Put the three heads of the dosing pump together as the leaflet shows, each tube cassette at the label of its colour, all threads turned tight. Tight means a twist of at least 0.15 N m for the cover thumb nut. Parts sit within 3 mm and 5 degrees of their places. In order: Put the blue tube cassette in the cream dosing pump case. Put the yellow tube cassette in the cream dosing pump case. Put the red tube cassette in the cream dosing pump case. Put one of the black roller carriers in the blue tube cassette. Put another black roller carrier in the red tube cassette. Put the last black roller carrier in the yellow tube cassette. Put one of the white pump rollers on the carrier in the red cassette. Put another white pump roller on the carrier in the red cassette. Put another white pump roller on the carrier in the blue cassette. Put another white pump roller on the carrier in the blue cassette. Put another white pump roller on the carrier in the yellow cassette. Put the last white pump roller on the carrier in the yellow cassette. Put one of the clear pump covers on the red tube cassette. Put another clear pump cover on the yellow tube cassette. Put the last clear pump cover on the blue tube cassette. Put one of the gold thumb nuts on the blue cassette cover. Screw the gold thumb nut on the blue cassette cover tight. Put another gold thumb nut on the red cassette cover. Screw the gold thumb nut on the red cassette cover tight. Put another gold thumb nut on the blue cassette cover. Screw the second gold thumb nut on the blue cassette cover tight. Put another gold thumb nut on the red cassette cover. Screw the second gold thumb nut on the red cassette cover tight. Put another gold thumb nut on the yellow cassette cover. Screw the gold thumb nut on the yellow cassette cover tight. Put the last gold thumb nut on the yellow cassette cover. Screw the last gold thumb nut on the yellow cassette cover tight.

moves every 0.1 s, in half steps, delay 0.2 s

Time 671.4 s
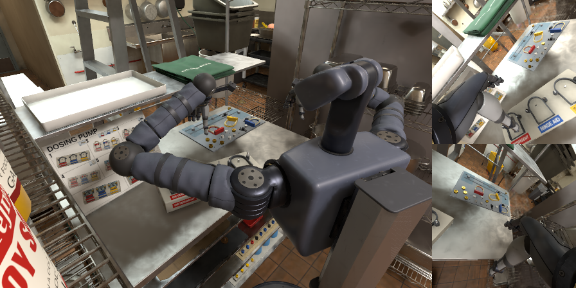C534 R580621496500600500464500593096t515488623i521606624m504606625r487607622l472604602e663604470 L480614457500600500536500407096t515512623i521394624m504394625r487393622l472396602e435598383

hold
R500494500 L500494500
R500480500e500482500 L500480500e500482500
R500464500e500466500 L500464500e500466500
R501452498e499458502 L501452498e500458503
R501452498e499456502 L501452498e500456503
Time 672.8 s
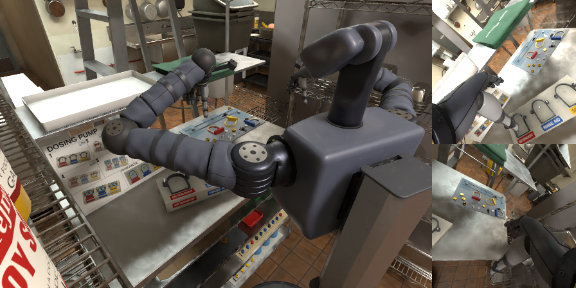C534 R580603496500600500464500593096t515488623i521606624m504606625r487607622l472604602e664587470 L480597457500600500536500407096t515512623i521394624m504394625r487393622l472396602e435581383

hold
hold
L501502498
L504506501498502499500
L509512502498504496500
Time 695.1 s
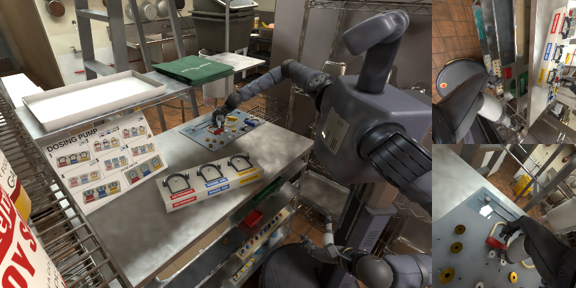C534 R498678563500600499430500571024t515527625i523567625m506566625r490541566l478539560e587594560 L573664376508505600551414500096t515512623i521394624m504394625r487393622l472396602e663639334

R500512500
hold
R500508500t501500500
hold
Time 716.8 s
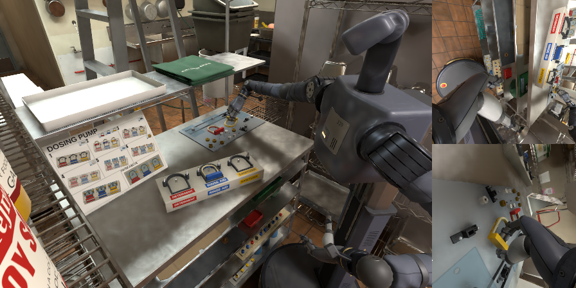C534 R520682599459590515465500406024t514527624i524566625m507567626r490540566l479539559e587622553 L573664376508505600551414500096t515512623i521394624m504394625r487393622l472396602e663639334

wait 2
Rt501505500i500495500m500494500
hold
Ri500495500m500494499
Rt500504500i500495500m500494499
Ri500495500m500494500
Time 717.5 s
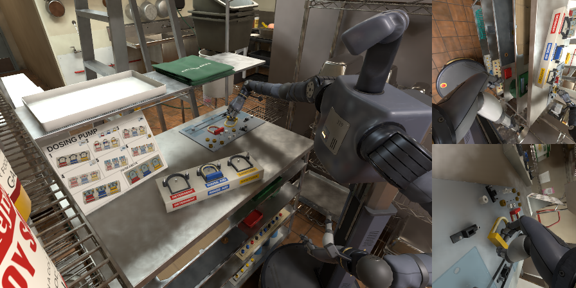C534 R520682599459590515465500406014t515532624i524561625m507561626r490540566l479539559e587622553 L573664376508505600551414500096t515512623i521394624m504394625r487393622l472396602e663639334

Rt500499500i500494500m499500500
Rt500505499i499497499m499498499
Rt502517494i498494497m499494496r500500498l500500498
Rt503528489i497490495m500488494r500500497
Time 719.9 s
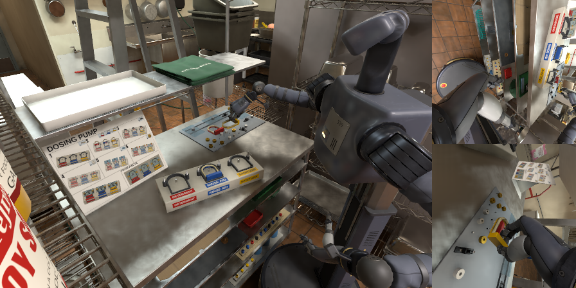C534 R521668569472589536423502437008t515534624i524557625m505557625r490542556l478542551e625633544 L573664377508505600551414500096t515512623i521394624m504394625r487393622l472396602e663639334

hold
R502498499
hold
hold
hold
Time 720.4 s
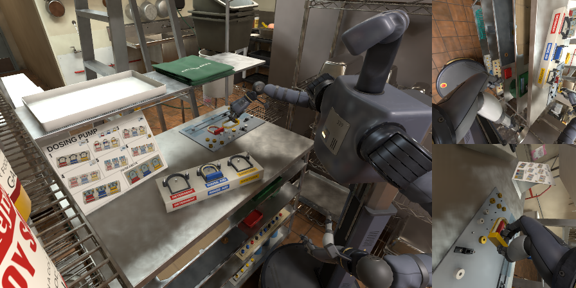C534 R521668569472589536423502437008t515534624i524557625m505557625r490542556l478542551e625633544 L573664376508505600551414500096t515512623i521394624m504394625r487393622l472396602e663639334

Re506480511
Re511460520
Re511450524
Re510450523
Re506450521
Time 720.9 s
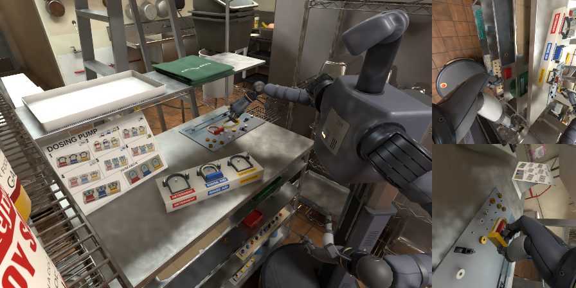C534 R521668568472589536423502437008t515534624i524557625m505557625r490542556l478542551e627626547 L573664376508505600551414500096t515512623i521394624m504394625r487393622l472396602e663639334

Rt502526489r500501500
hold
hold
R501500494500504500500
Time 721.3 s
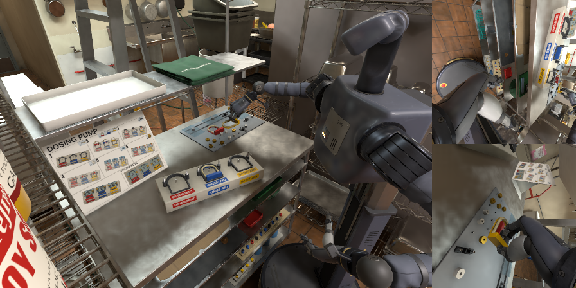C534 R521668568472589536423502437008t515534624i524557625m505558625r490542556l478542551e628619550 L573664376508505600551414500096t515512623i521394624m504394625r487393622l472396602e663639334

R501498469502516499500e509506493
R501496438502530499500e516512488
R500492423503536500500
R501494420503536500500
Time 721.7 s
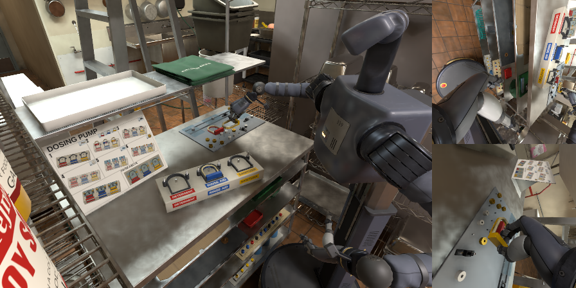C534 R521667562477589540416502446008t515534624i524557625m505558625r490543556l478542551e629621548 L573664377508505600551414500096t515512623i521394624m504394625r487393622l472396602e663639334

R500492423502538499500
R500492426502538499500
R498490427503538500500
R497488426502538499500
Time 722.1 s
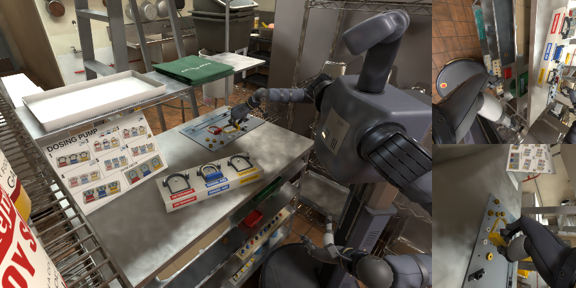C534 R522666545490588546404504472008t515534624i524557625m505558625r490543556l478542551e627628546 L573664376508505600551414500096t515512623i521394624m504394625r487393622l472396602e663639334

R499486424502538499500
R500488426502538499500
R498490427502538499500
R499488432503536498500
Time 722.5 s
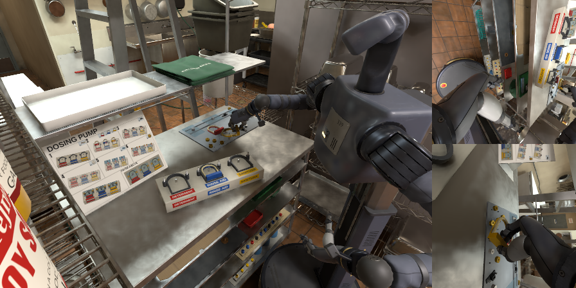C534 R522663529504587549400504500008t515534624i524557625m505558625r490543556l478542551e612634546 L573664376508505600551414500096t515512623i521394624m504394625r487393622l472396602e663639334

R501492450500524497500
R499496470500514497500
R502498480500510497500
R502498483499510498500
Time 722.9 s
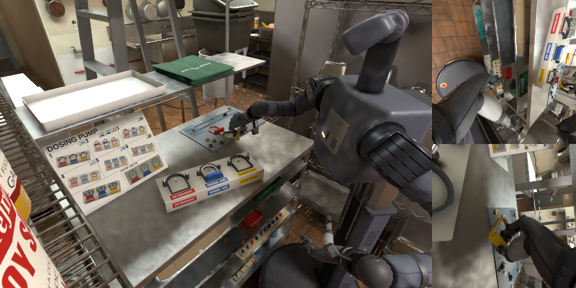C534 R523662518514587548402505519008t515534624i524557625m505558625r490543556l478542551e596642542 L573664376508505600551414500096t515512623i521394624m504394625r487393622l472396602e663639334

R499498480499508498500e470512488
R486494463498502501500e441468519
R486492460498502501500e417404556
R503498488500512497500e424368565
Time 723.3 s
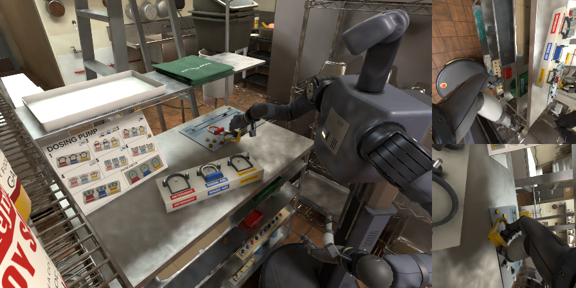C534 R522661512517587547403505525008t515534624i524557625m505558625r490543556l478542551e587642541 L573664376508505600551414500096t515512623i521394624m504394625r487393622l472396602e663639334

R510502497499516496500e437386543
R509500493499514498500e444414519
R505496483499512498500e443432505
R502496480499510498500e442432498
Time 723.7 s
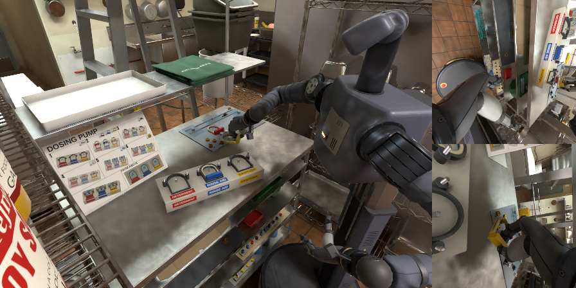C534 R522660509521586546405506532008t515534624i524557625m505558625r490543556l478542551e571618551 L573664377508505600551414500096t515512623i521394624m504394625r487393622l472396602e663639334

R501496482500510497500e443434492
R500496484500510497500e449444487
R499496483500510500500e454456483
R500496472500514500500e438448470
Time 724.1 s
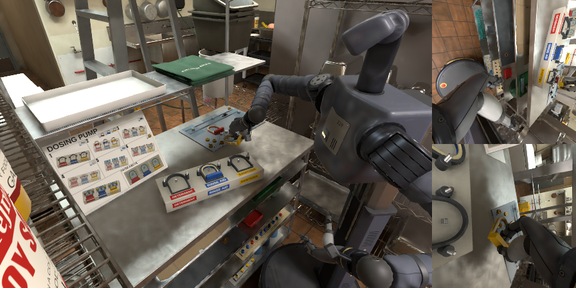C534 R523660505526586544408507540008t515534624i524557625m505558625r490543556l478542551e559605549 L573664376508505600551414500096t515512623i521394624m504394625r487393622l472396602e663639334

R501492453500524497500e412432447
R498488440502532496500e403436426
R496486431502536496500e411446417 Le500498500
R500488429500536497500e426460416
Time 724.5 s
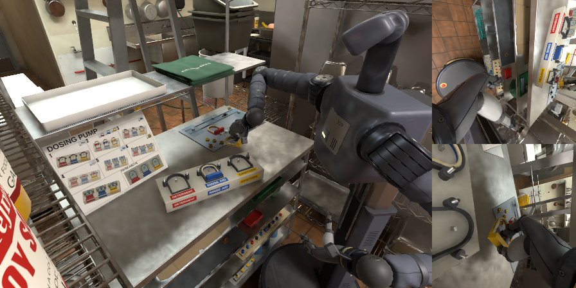C534 R524659497532586540415507553008t515534624i524557625m505558625r490543556l478542551e542592539 L573664377508505600551414500096t515512623i521394624m504394625r487393622l472396602e663639334

R501490428500536497500e437472417
R503492426500538497500e447478420
R501494428499538498500e456470422
R501496430499536498500e464468426
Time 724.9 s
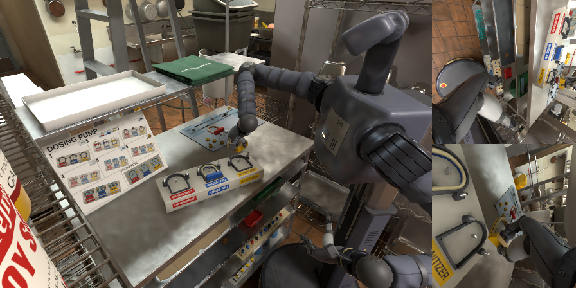C534 R524656479545585529436508576008t515534624i524557625m505558625r490543556l478542551e528585520 L573664377508505600551414500096t515512623i521394624m504394625r487393622l472396602e663639334

R501496438499530498500e473470434
R501506453499524498500e482478448
R501526479e489488463
R501538494500504500500e492496473
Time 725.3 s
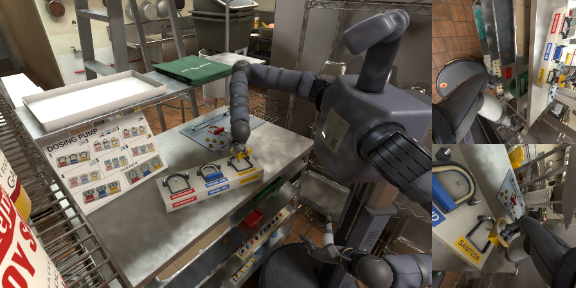C534 R525656466551584517455509589008t515534624i524557625m505558625r490543556l478542551e522579506 L573665376508505600551414500096t515512623i521394624m504394625r487393622l472396602e663639334

R501524502
hold
R500500500
hold
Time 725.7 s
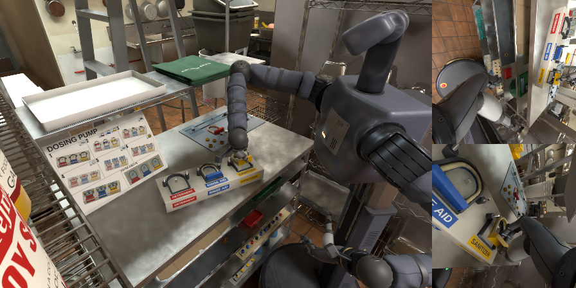C534 R525661465552584517457509590008t515534624i524557625m505558625r490543556l478542551e521579503 L573664376508505600551414500096t515512623i521394624m504394625r487393622l472396602e663639334

hold
hold
Rt503525490m500486493
hold
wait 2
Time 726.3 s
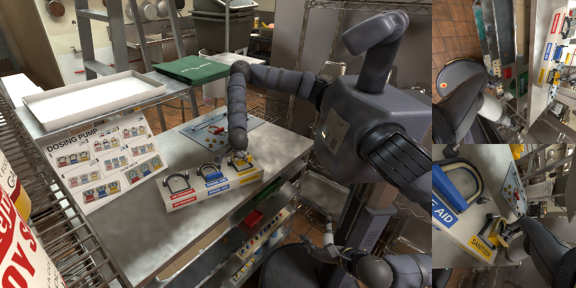C534 R525661465551584517457509590008t515534624i524557625m507558625r490543556l478542551e521579503 L573664376508505600551414500096t515512623i521394624m504394625r487393622l472396602e663639334

hold
R498500501
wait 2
R502510503504500502500
R504520505508500504500
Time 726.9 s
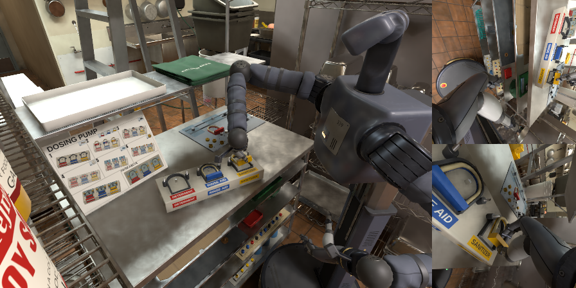C534 R525661465551584517457509590008t515534624i524557625m507558625r490543556l478542551e521579503 L573664376508505600551414500096t515512623i521394624m504394625r487393622l472396602e663639334

R501522502507500502500
R500520500
R496514501
R494506502
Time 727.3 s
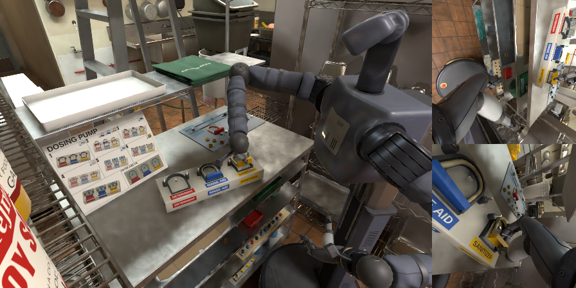C534 R525665466550584520457504590008t515534624i524557625m507558625r490543556l478542551e520582500 L573664376508505600551414500096t515512623i521394624m504394625r487393622l472396602e663639334

R497506500505500506500
R500512497507500512500
R500512497506500513500
R502510499502500512500
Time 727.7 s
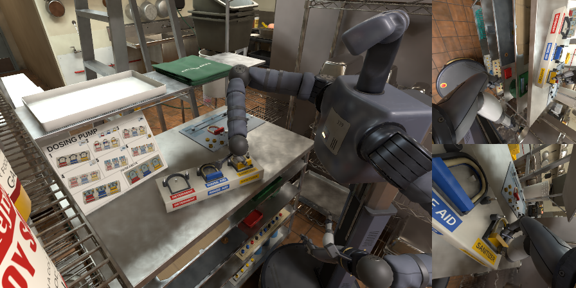C534 R525667466548585522457501590008t515534624i524557625m507557625r490543556l478542551e519583498 L574664376508505600551414500096t515512623i521394624m504394625r487393622l472396602e663639334

R502508499499500511500
R503506500497500510500
R500504500499500506500t504526490
R500502500
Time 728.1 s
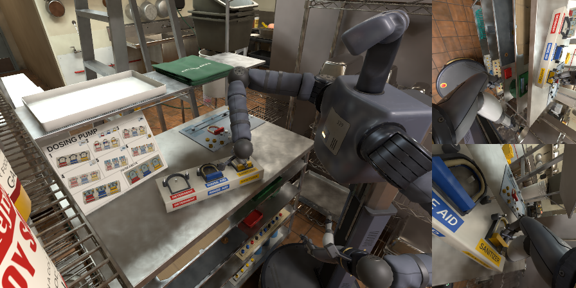C534 R525670466541589523457497590008t515534624i524557625m507557625r490543556l478542551e519583498 L573664376508505600551414500096t515512623i521394624m504394625r487393622l472396602e663639334

hold
hold
hold
hold
hold
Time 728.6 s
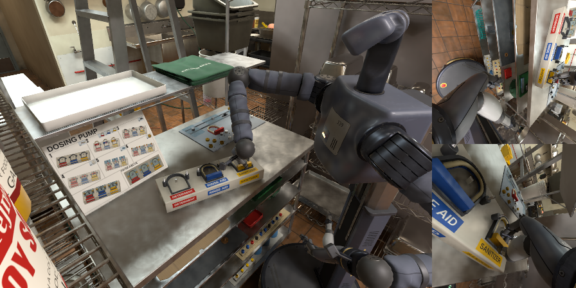C534 R525670466539589523457496590008t515534624i524557625m507557625r490543556l478542551e519583497 L573664376508505600551414500096t515512623i521394624m504394625r487393622l472396602e663639334

R500500500
hold
hold
hold
R500500500
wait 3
Rt503519494i498491497m499490495
Rt501506498i500497499m500497498
Rt500499500i500501500m500501500
Rt500498500i500502500m500502500
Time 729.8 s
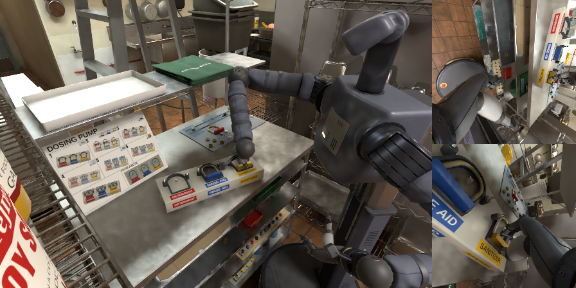C534 R525669466539589523457496590010t515533624i524558625m507558625r490543556l478542551e519583498 L573664376508505600551414500096t515512623i521394624m504394625r487393622l472396602e663639334

Rt500497500i500503500m500503500
Rt500496500i500505500m500505500
Rt500495500i500507500m500507500r500499504l500499501
Rt500497500m499505500l501498505
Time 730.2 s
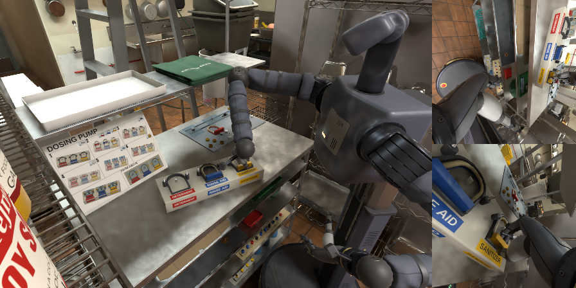C534 R525670466539589523457496590016t515530624i524561625m507561625r490543556l478542551e519583498 L573664376508505600551414500096t515512623i521394624m504394625r487393622l472396602e663639334

Rr500498507l500498504
Rl501498506
R500498500r500501503
R500488500r500500502l501500504
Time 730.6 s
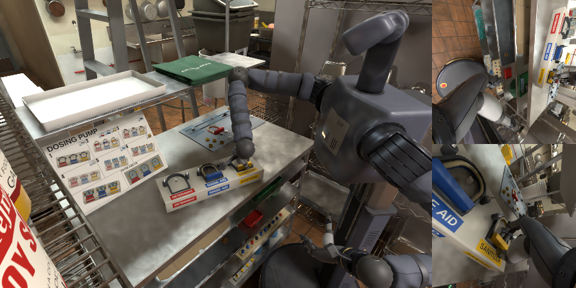C534 R525670466539589523457496590024t515527624i524566625m506566625r490540563l479539557e519583498 L573664376508505600551414500096t515512623i521394624m504394625r487393622l472396602e663639334

R498476501r500500502l500500502
R498466501
R499466506e506464501
R494482528500498500500
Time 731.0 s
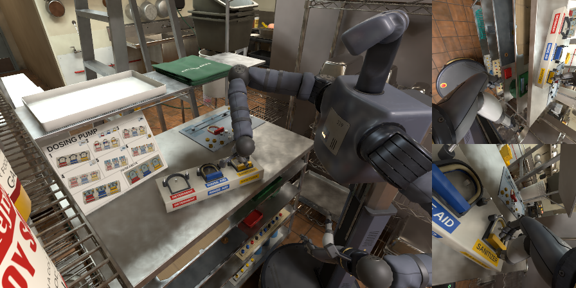C534 R525665466539589523457496590024t515527624i524566625m506566625r490541565l479539560e519580499 L573664376508505600551414500096t515512623i521394624m504394625r487393622l472396602e663639334

R487500554500494500500
R482508581497492505500
R478510597493490511500
R478512601491490515500e550486595
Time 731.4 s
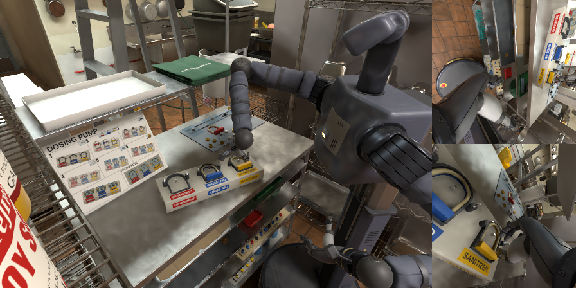C534 R521664479536591523453496588024t515527624i524566625m506566625r490541566l478539560e523576508 L573664376508505600551414500096t515512623i521394624m504394625r487393622l472396602e663639334

R479512599491490515500e562502604
R478510597492490512500e578530614
R478512597492490512500e594550615
R477512600490490513500e610552609
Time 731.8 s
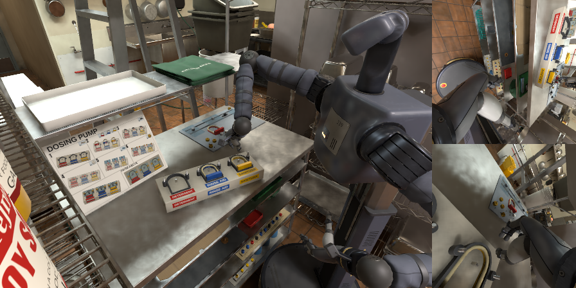C534 R517666498527595519448498585024t515527624i524566625m506566625r490541566l478539560e537577531 L573664376508505600551414500096t515512623i521394624m504394625r487393622l472396602e663639334

R477512600490490513500e619554595
R477510603493492513500e615546574
R477510600493492513500
R474510600490490513500
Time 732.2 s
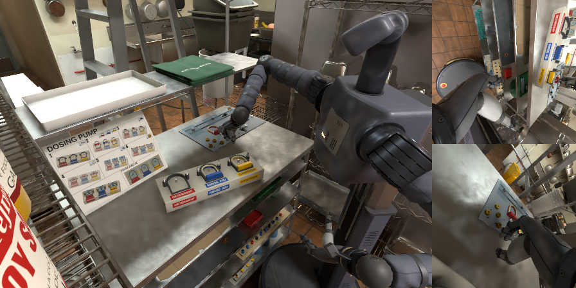C534 R511669520517598513442499581024t515527624i524566625m506566625r490541566l478539560e562588552 L573664377508505600551414500096t515512623i521394624m504394625r487393622l472396602e663639334

R476512601490490513500
R476510601490490513500
R476512601489490512500
R474512600489490512500
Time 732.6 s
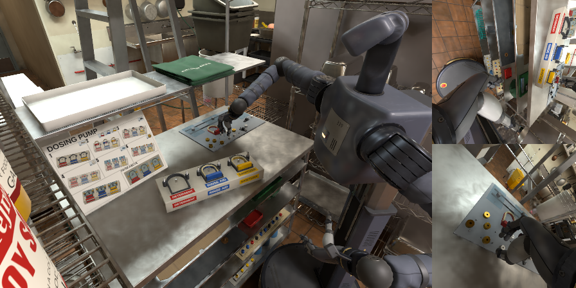C534 R506671542508599507436499577024t515527624i524566625m506566625r490541566l478539560e581591559 L573664376508505600551414500096t515512623i521394624m504394625r487393622l472396602e663639334

R476510596489490512500
R480508577493492508500
R484504556498496504500
R488502527
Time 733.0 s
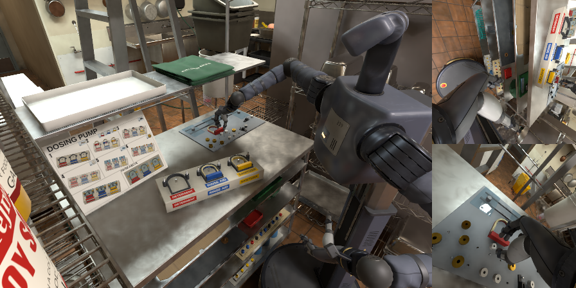C534 R501674563501600500430501572024t515527624i524566625m506566625r490541566l478539560e590593560 L573664377508505600551414500096t515512623i521394624m504394625r487393622l472396602e663639334

R495500507
hold
hold
hold
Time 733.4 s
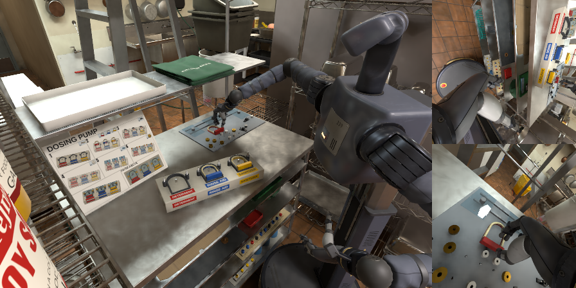C534 R500674565500600500430500572024t515527624i524566625m506566625r490541566l478539560e590592560 L573664376508505600551414500096t515512623i521394624m504394625r487393622l472396602e663639334

hold
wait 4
R500500497
hold
hold
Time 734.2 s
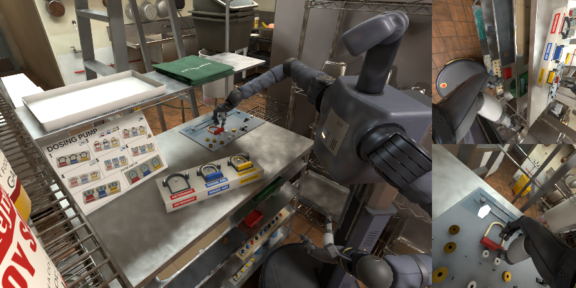C534 R500674565500600500430500572024t515527624i524566625m506566625r490541566l478539560e590592560 L573664376508505600551414500096t515512623i521394624m504394625r487393622l472396602e663639334

R500502500
R504512499
R507522499
R504526499
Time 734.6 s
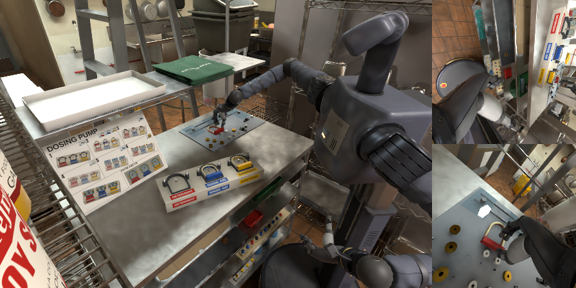C534 R500675565500600500430500572024t515527624i524566625m506566625r490541566l478539560e590593560 L573664376508505600551414500096t515512623i521394624m504394625r487393622l472396602e663639334

R500524500
R500518500
R500510500
R500504500
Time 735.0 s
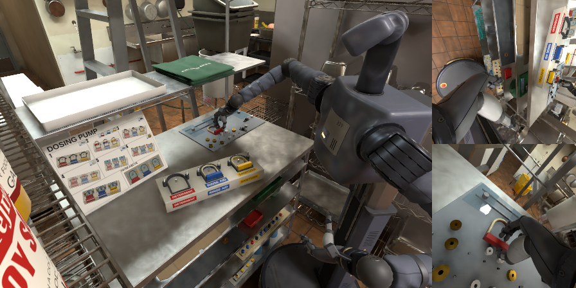C534 R501680565500600500430500572024t515527624i524566625m506566625r490541566l478539560e588593560 L573664376508505600551414500096t515512623i521394624m504394625r487393622l472396602e663639334

hold
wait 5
Rt500505500i500495500m500495500
hold
Rt500505500i500495500m500495500
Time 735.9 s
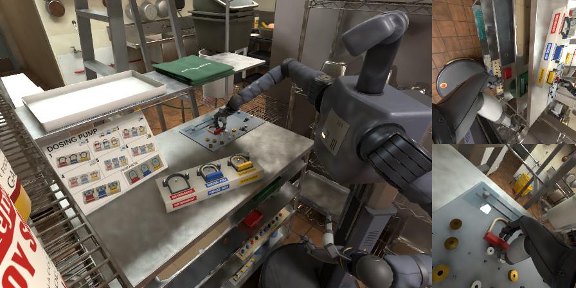C534 R501681565500600500430500572022t515528624i524566625m506565625r490541566l478539560e587593560 L573664376508505600551414500096t515512623i521394624m504394625r487393622l472396602e663639334

Rt500504500i500494500m500495500
Rt500504500i500495500m500495500
Rt500504500i500494500m500495500
Rt500506498i499497499m500498499
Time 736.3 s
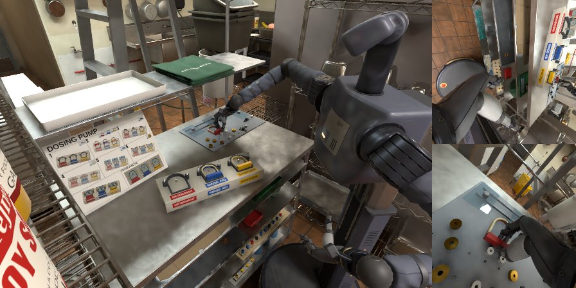C534 R500681565500600500430500572011t515532625i524559626m506559626r490541566l478539560e587593560 L573664376508505600551414500096t515512623i521394624m504394625r487393622l472396602e663639334

Rt502517494i498493497m500494496r500500498l501501498
Rt503527489i497488495m499489494r500500497
Rt503527488i497487494m499488493l501500497
R500494500t503527489i497485494m499487494r500500497l501500497
R502482499i498485494r500500497
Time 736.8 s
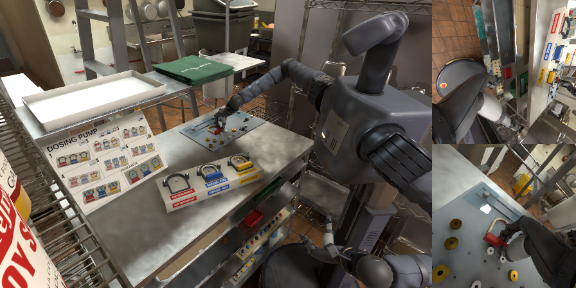C534 R501681565500600500430500572008t515535624i523558626m506558625r490541563l479540558e587593560 L573664376508505600551414500096t515512623i521394624m504394625r487393622l472396602e663639334

R500468500l500500498
R500458500r500500497l500500498
R496462485500502500500
R487474462r500501497l500501498
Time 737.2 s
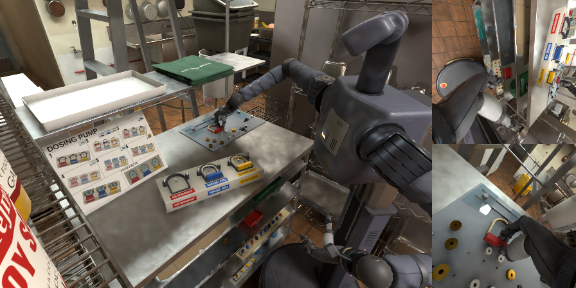C534 R501675565500600500430500572008t515535624i524558625m507558625r490541560l479539554e591593560 L573664376508505600551414500096t515512623i521394624m504394625r487393622l472396602e663639334

R477482436500504500500
R471484416502506499500
R470486404500508497500r500501499l500501498e432490488
R470488401499508496500e422488483
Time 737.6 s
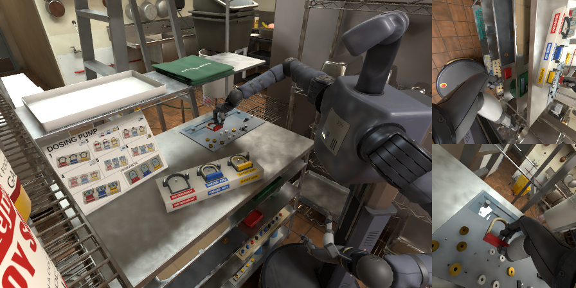C534 R497670555500600500432500574008t515535624i525557625m507558625r490541557l479540553e584592559 L573664377508505600551414500096t515512623i521394624m504394625r487393622l472396602e663639334

R468488402499506496500e417488476
R468488402502506496500t504527488r499501499e415488468
R469486400500506497500e415490463
R468484402499506496500e418488458
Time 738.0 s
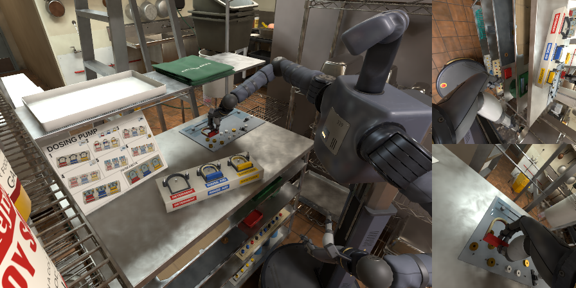C534 R490667530503600500437501578008t515535624i525557625m507558625r490542556l478541551e566589554 L573664376508505600551414500096t515512623i521394624m504394625r487393622l472396602e663639334

R468482402499506496500
R468482402499508496500
R468482402499508496500
R470482404499506496500
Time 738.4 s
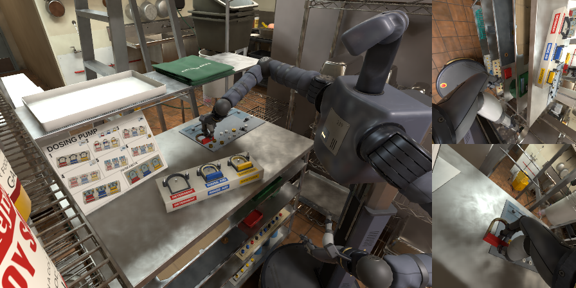C534 R484664511505600500440503580008t515535624i525558625m507558625r490543556l478541551e548587543 L573664376508505600551414500096t515512623i521394624m504394625r487393622l472396602e663639334

R470480404500506497500e431490430
R470480404500506497500e435490424
R468480402500506497500e441494419 Le500502500
R470482401499506496500e447498417
